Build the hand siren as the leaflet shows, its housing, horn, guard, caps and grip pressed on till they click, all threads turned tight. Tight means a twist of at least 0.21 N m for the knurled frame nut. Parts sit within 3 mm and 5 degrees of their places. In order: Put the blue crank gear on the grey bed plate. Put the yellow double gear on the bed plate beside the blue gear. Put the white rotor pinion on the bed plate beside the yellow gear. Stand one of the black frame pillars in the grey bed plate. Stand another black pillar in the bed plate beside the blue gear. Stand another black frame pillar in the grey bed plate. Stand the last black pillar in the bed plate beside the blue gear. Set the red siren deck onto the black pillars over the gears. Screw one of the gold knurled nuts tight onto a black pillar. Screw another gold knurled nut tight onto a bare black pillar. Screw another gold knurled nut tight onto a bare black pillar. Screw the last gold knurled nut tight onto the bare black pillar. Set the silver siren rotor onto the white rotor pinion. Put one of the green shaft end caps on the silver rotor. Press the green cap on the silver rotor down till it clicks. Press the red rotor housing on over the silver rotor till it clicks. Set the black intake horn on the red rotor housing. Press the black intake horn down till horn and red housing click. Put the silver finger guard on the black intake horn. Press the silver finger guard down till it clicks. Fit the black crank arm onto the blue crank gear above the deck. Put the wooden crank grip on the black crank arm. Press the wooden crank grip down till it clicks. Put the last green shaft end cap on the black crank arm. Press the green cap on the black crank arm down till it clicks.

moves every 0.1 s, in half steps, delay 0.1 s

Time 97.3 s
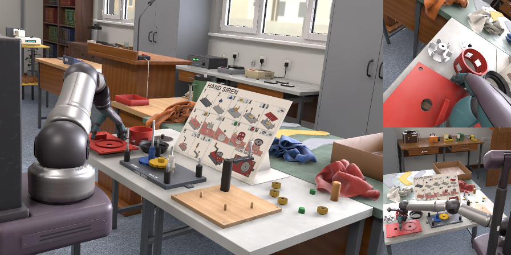C513 R424615677475597498578522558096t516500625i521612619m504611623r487614617l472605602e425545571

R499494496
R499488496
R499480496t500549494r501495502
R499470496
R499462496
R499460496
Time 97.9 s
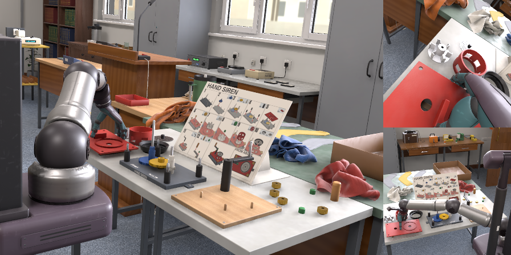C513 R424612677474597497578523558096t515498625i521612619m504611623r487614617l472604602e425544571

R501458496
R501462496
R501472496498500500500
hold
hold
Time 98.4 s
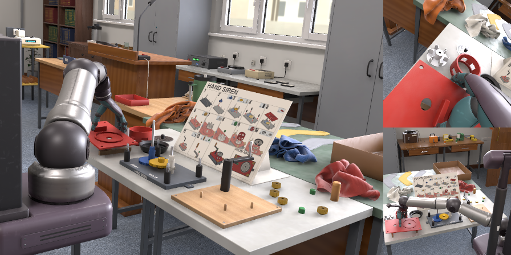C513 R424606677474596497578523558096t515498625i521612619m504611623r488614617l472603603e425543571

hold
hold
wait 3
R501492494
Rt500550494i500473506l500501500
hold
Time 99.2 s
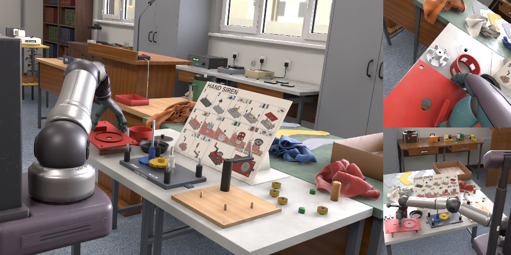C513 R424606677474596497578523558096t515498625i521612619m504611623r488614617l472604602e425543571

R501494494
Rl500502499
hold
R501484492
R505468489
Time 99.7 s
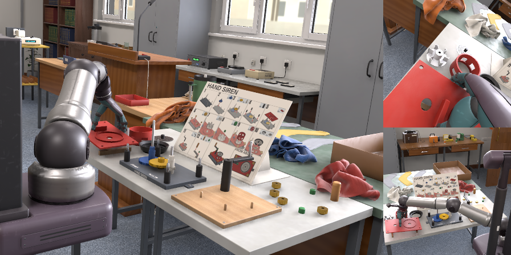C513 R424606677474596497578523558096t515498625i521613619m504611623r488614617l472606601e425542571

R514446480
R526432466
R540422451
R551416437498500498500
R558410430494498499500e533410445
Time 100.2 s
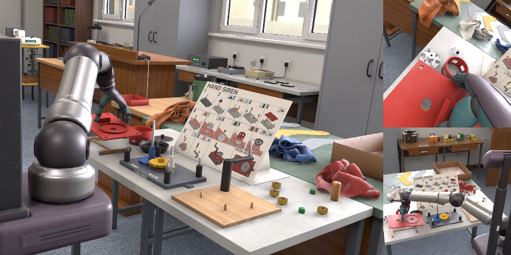C513 R430593670474597497578523558096t515499625i521613619m504611623r488614617l472606601e428527564

R562408430492498497500
R565410427490498497500
R567418425489498495500
R570426419489496495500
R578438416489496495500
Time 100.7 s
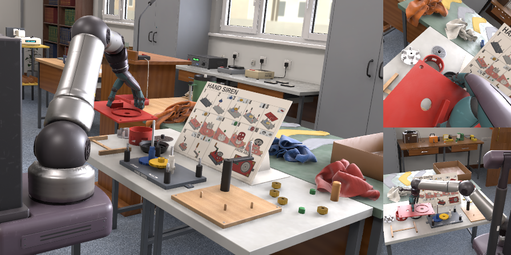C513 R445576654476597491578524558096t515499625i521613619m504611623r488614617l472606601e435510551

R581452411492498497500
R585466409
R587480406496500501500
R589492406
R587500408
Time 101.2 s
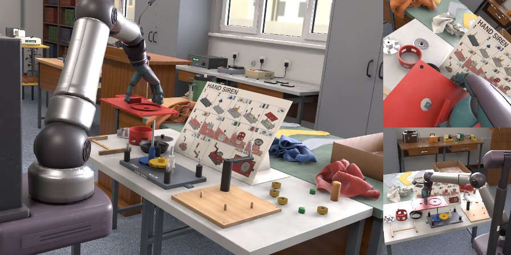C513 R463570635477597488577526558096t515499625i521613619m504611623r488614617l472606601e441498536

R585506411
R578506418
R571506426
R557504440
R541506457
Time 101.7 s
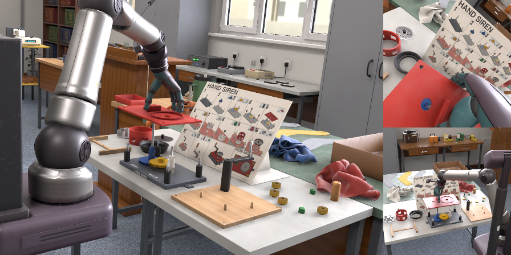C513 R480572618477597488577526558096t515499625i521613619m504611623r488614617l472606601e445492524

R525506471
R512502484
hold
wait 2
Rt502550494i499472506r500494502l500499500
hold
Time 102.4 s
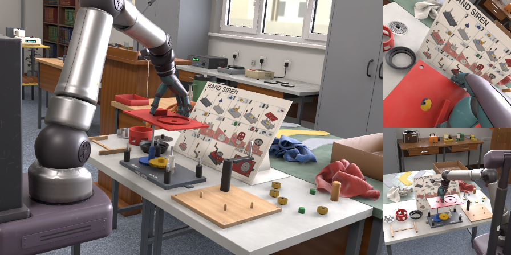C513 R483574615477597487577526558096t515499625i521613619m504611623r488614617l472606601e446491522

R500494500m501480502l500498501
hold
hold
hold
hold
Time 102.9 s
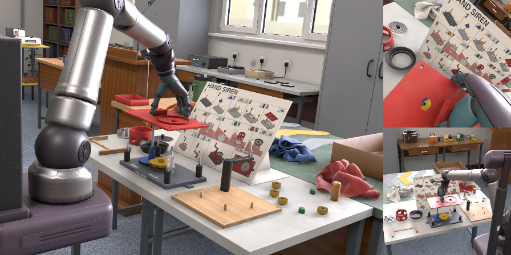C513 R483574615477597487577526558096t515499625i521613619m504611623r487614617l472604602e446491523

R501500496
R502506498498498498500
R502512498
R500512498498498498500
R499514496
R499518496
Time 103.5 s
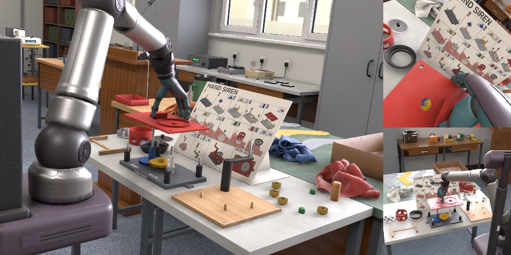C513 R483577615478597486577526559096t515499625i521613619m504611623r487614617l472604602e446492524

R499526496
R500532498
R500540498
R499546496
R499550496
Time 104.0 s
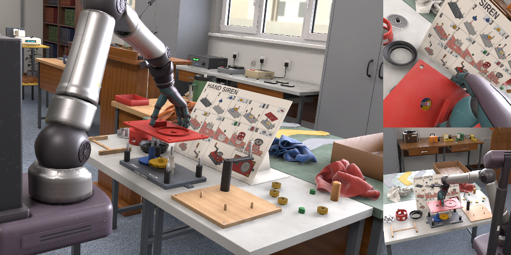C513 R483585615478597486577526559096t515499625i521613619m504611623r487614617l472604602e447493527

R499546496
R500542498
R500532498
R500524498
R499518496
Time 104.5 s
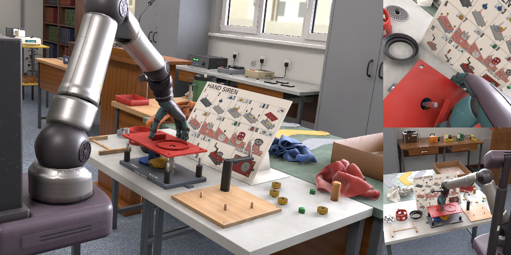C513 R483595615478597486577526559096t515499625i521613619m504611623r487614617l472604602e447495530

Rt500550494i500472506r500495502l500501500
hold
hold
hold
R500496498498500498500
R500498498
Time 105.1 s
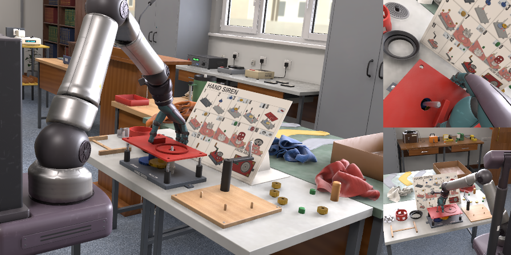C513 R483597615478597486577525559096t515499625i521613619m504611623r487614617l472605602e448496531

R500500498496500499500
R500502498
R500504498
R500506498
R500508498
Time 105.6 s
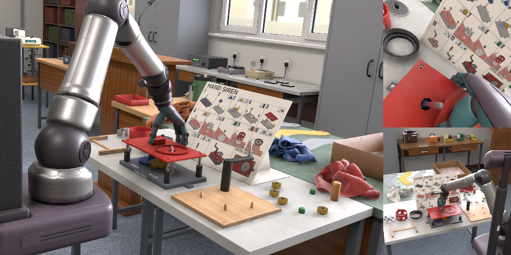C513 R483599615479597485577526558096t515499625i521613619m504611623r487614617l472605602e447496532

R501510496
R501510496
R502512498
R500516498
R500518498
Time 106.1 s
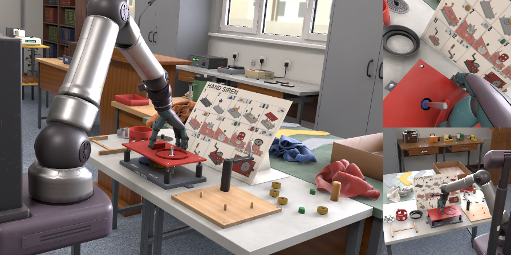C513 R483602615479597485577526558096t515499625i521613619m504611623r487614617l472605602e448497534

R499516496
R500512498
hold
hold
hold
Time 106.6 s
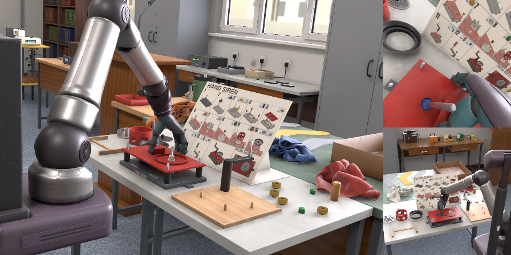C513 R483606615479597485577526558096t515499625i521613619m504611623r487614617l472605602e448499536

hold
R500498498500500500500t500526501i500486505m500490502r500497501
R502498498t500501500i500500501m500500501r500500501
R504498499t500498500i500502498m500502498r500502498l500502498
R506498501t500497500i500504497m500504497r500504497l500504497
R506496503t500490498i500511491m500510492r500509493l500510492
R508494503t500478490i500512491m500511492r500509494l499510492
R508486503t502477487i500506496m500504497r500503498
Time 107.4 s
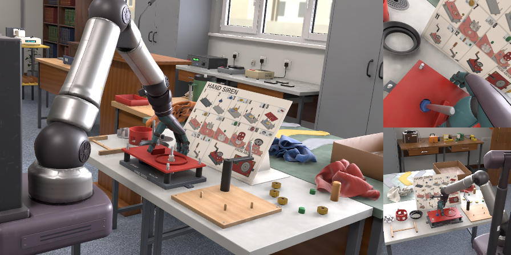C513 R484606616479597485577526558096t515490624i521621613m504619617r487621613l472612597e449499536

R506478501t497488492i500499502m500499501r500498502l500503498
R504468499t499498498i500494506
R502462498
R500456498
R498456498t501501500
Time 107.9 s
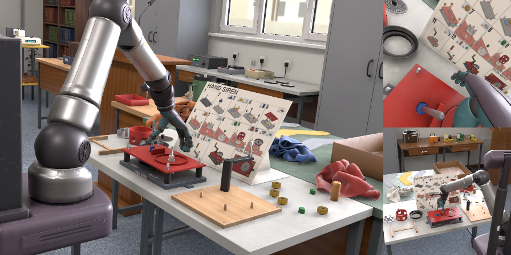C513 R486600616479597485577526558096t515474615i521620616m504620617r487621613l472616593e449498534

R498468498
hold
hold
hold
hold
Rt500501501i499498501m500492502r500498500
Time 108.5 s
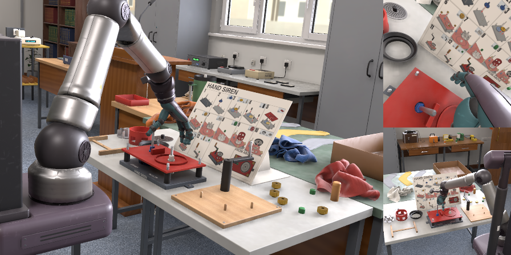C513 R485595616479597485577526558096t515475615i521620616m504620617r487621613l472616593e448497532

Rt501504504i497494504m500469501r500477505l500494505
Rt501509506i495489506m501435481r501438493l502463514
Rt502511506i495488506m502436461r502427466l506431497
Rt499509505m501460460r502448450l506433465
Rm501487476r502481462l504462457
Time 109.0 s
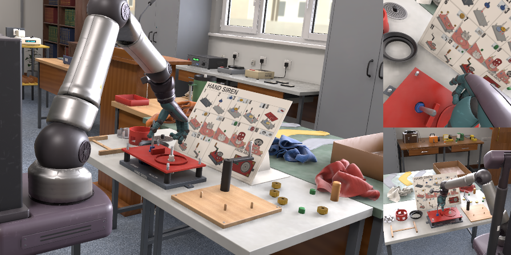C513 R485595616479597485577526558076t517485622i515607623m505547584r489543584l477547591e448497532

Rm501497491r501497486
Rm500499496r500500498l500500489
Rr500500498l501500496
Rl500501497
hold
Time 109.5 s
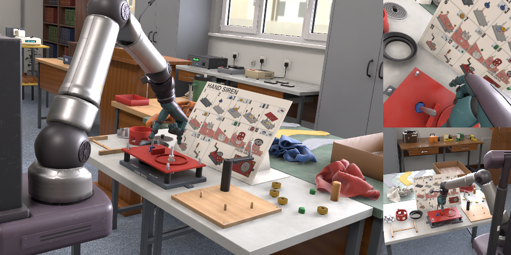C513 R485595616479597485577526558072t515488623i515606623m506544574r490540568l479539560e448497532

Rr500500498
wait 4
R501496496500498500500t500501500i500498501
R511486489502492500500t500512501i500482502
R523474477502484502500t500513502
R543468456504474503500t500515501
R561470440504466503500t500512500i500490499
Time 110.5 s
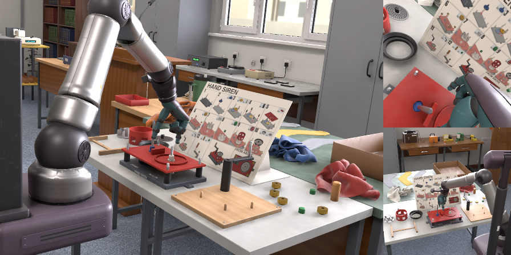C513 R488593614480597484573526563052t515499625i515589626m506544574r490540566l478539560e451495528

R575472426506460503500t500510500i500496500
R582472419506456503500t500509500i500495500
R588472414508454503500t500504500i500496500
R588472414508454503500t500503500
R590474416508454501500t500499500i500499500
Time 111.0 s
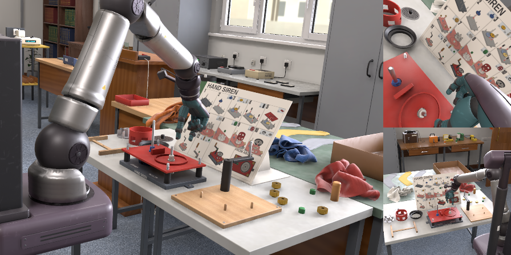C513 R505587598482597483550524583034t515512625i515580625m506544574r490540566l478539560e462492513

R590476418508454501500t500512499i501488499m500500499r500500499l501500498
R593480420508454501500t500502500i500500501m501500500r501500500l501500500
R595486419510454501500t501512498i501489498m500500499r500500499l501500499
R599492423510454501500t500496500i500506500m500500501r500500501l500500501
R602498427510454501500
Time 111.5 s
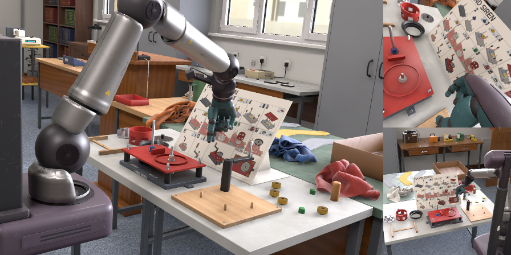C513 R525583581487598484519518597022t516521624i516572625m506544573r490540565l479539559e474494503

R602504433510454501500
R605510436510454499500
R608520442510454499500
R608528448510454497500t500499500
R607536454512454497500
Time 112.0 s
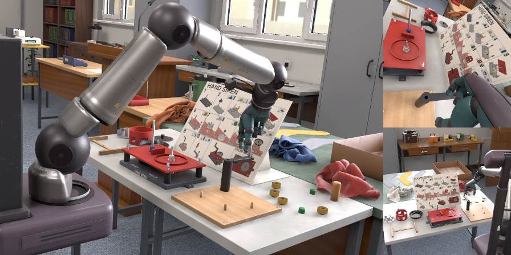C513 R548585568492599488484511598031t515515624i516579625m506544574r490540566l479539560e494508497

R603542457512456497500
R596558462512456497500
R582574465512456497500
R560584476512460497500
R538584483510464497500
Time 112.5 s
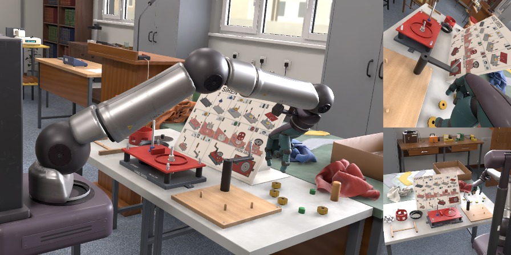C513 R570597559498600495453503588032t515514624i516579625m506544574r490540566l479539560e512532499

R519572490508472497500
R507556495506478497500
R502532498
hold
hold
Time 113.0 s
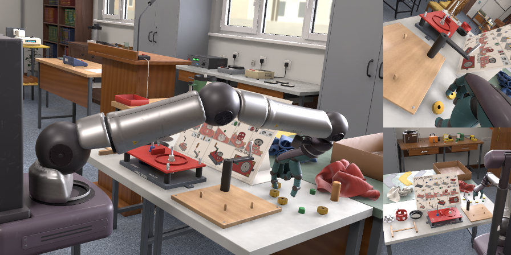C513 R574610558500600500438500578032t515514624i516579625m506544574r490540566l479539560e516543501

hold
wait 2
R496498501
hold
R496498502
hold
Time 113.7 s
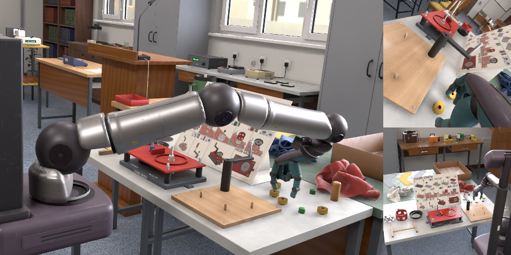C513 R574610558500600500438500578032t515514624i516579625m506544574r490540566l479539560e516543501

hold
R498512498t500505500i499495500
R498524498
R498532498t500505500i500495500
R498530500500500498500t500504500i500495500
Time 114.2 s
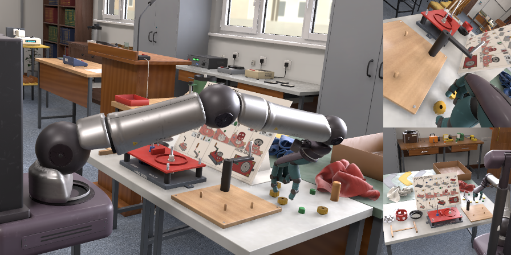C513 R574614558499600500438500578025t515519624i515575625m506544574r490540566l479539560e516544501

R498524500t500504500i500495500
R498518500t500504500i500495500
Rt500504500i500495500
Rt500504500i500495500
Rt500504500i500495500
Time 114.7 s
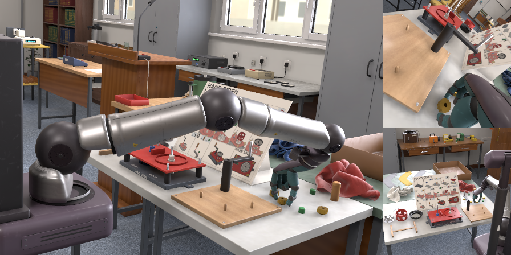C513 R574618558500600500438500578016t515524624i515568625m506544574r490540566l479539560e517546501

Rt500504500i500495500
Rt500502499i500497499
Rt500509498i501491498m500500498r500500498l500500498
Rt501515496i502485495m500500497r500500497
R496496499t501517495i502484495m500500497r500500497l501500497
R485484496t502518495i503483495m500500497r500500497
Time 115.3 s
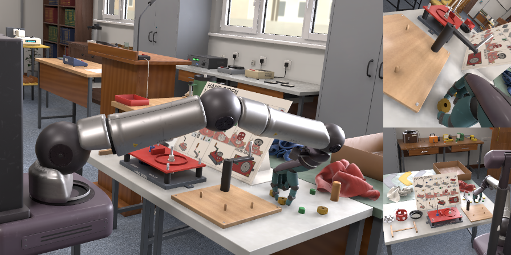C513 R574618558500600500438500578013t515526624i515565625m506544572r490540564l478539558e517545501

R471468494m500500497r500500497l501501497
R448456490m500500497r500500497
R426450487m500500497r500500497l500500498
R401448482500496500500t501512497i501488496m500500497r500500497l500500498
R387446480500490500500t501510498i500490497m500500497l500500498
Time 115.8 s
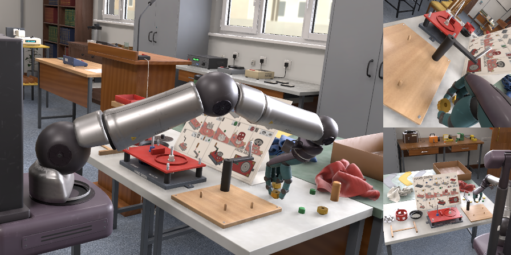C513 R564611557501600500438501578012t515527624i516565625m506544568r490540560l479540554e511529494

R379446483500482500500t501512497i501488496m500500497r500501498l500501498
R376448490500476502500t501514497i501486496m500500497l500501498
R373452500500474502500t501516496i502485496m500501498r499501498
R372456510500474502500t502518495i503484495r499501499l500501499
R372464522500474502500i503483495m500501499
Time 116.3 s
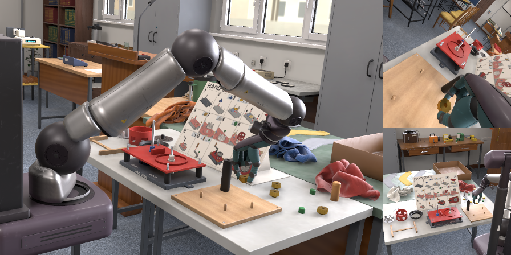C513 R538600555501600500427501568013t515527624i515565625m506544563r490541557l478541552e497510488

R373472534500474500500t501517495r500502499
R375480546500472500500
R376484554500472502500
R380488557500474502500
R386492559500476502500t500511497i501488496
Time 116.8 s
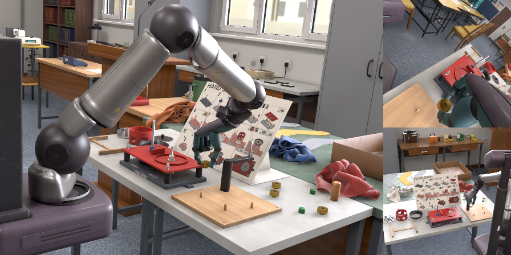C513 R511595564501600500415501552013t516527624i516565625m506545562r490543556l478542551e488502492

R398494555500478500500t500507499i501492498
R411496548500480500500
R432500537500484500500m500500501
R453504524500488502500t500508498
R473502513t500509498
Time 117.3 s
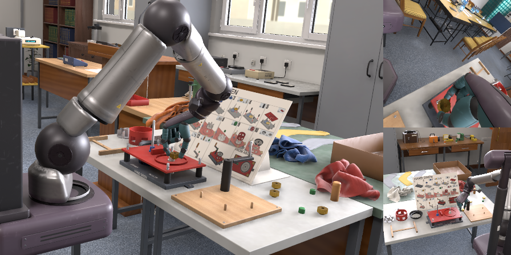C513 R491594574501600499408501539014t515526625i515566625m506545563r490543556l478542551e485500498

Rt500511497i501490497
R496498499502500500500i501489497
Rt501511497
Rm500500499
R500500498
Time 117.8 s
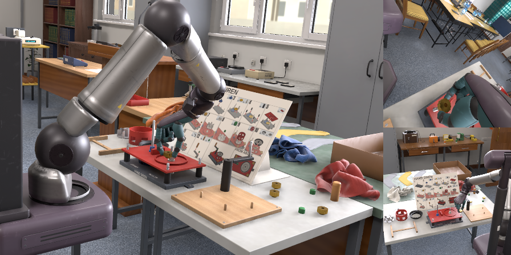C513 R489595576500600500407500537013t515527624i515566625m506545563r490543556l478542551e485501498

R500506498
R502512498t500508498i502491498
R501516496i501492498
R501518496t500507498m500500501
R499516496
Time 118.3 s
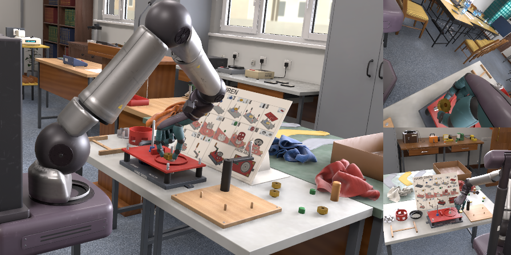C513 R489597576500600500407500537014t516526624i515566625m506545562r490543556l478542551e487502498

R500514498
R498514498
R498514498
R500516498
R500516498
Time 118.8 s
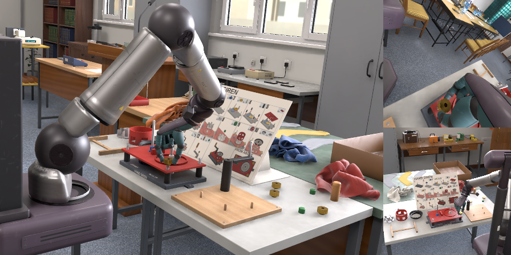C513 R489600575500600500407500537014t516526624i515566625m506545563r490543556l478542551e488503499

R500512498
R500508498
R500504498
hold
Rt499508499
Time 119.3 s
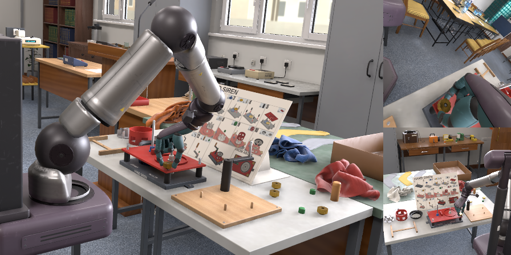C513 R489603575500600500407500537014t515526624i515566625m506545563r490543556l478542551e489504500

hold
Rr500500501
Rt500506499i501494499
R500498498t500502500i500498500r500500499
R498496496t500499500i500501500r500500499
R491496493t500496500i500503500
R486496484t500495500i500504500
R495498462i500503500
R516500448t500499500i500502500m500499502r500499501l500499501
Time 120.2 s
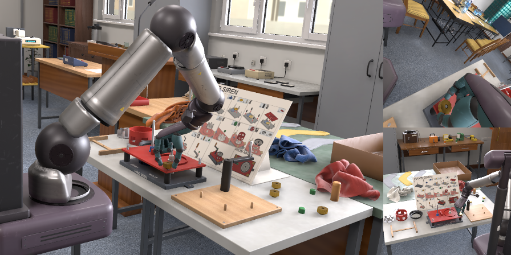C513 R488602574500600500407500537020t515522625i515570626m506545563r490543556l478542551e488502498

R547502470m500499505r500497503l500500503
R566502512i500501500m500500506r500498506l500499503
R551500556m500500506l501498506
R522498580m500499505r500500503
R481498591i495495499r500500502
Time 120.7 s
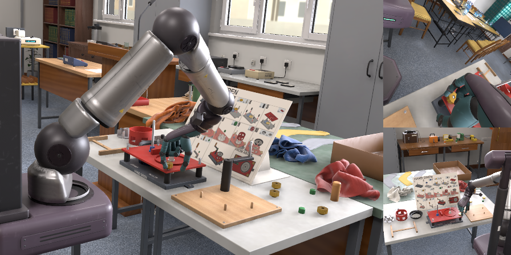C513 R496603571499600499406499535023t515522625i523576627m506544570r490540562l479540556e492507499

R447496587m500500502r500500502
R419498528i495485498r500500502l500500501
R410494475i499497500r500500502
R439496433i500501500m500500501r500500502l500500501
R477498416
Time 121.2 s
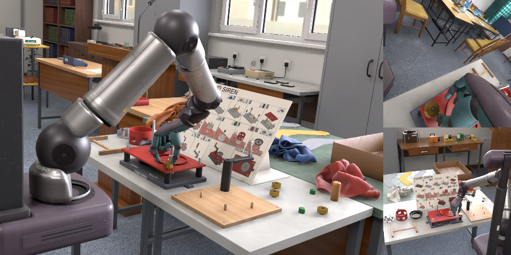C513 R484602581501600501407501537024t507518624i515570625m506544573r490540565l479539559e488503501

R524502416t515506501
R558502430t526506503
R579508472t530511502
R588506523t508504500
R558502559498500500500t499499500
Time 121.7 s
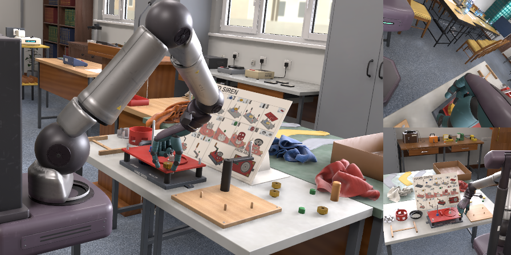C513 R492603569500600501407500537019t520524624i515572625m506543574r490540566l479539559e490504496

R522500580t495498501
R481498587t496498500i496494499
R446496567i495483499
R413494513i498492499
R410494471i498499500
